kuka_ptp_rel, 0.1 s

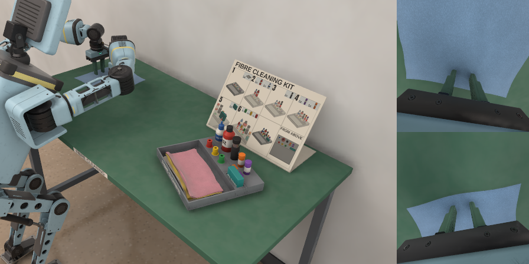R joints 135 12 -88 70 -84 96 -31, 604 -50 13, 0 0 -100, -100 1 0, 31. L joints 136 24 -90 78 97 -95 -36, 606 134 13, 0 0 -100, -100 0 0, 31. Torso joints 252. Base. Camera -467 -1456 920, 64 53 -56, 67 -74 6

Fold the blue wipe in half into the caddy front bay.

; hold
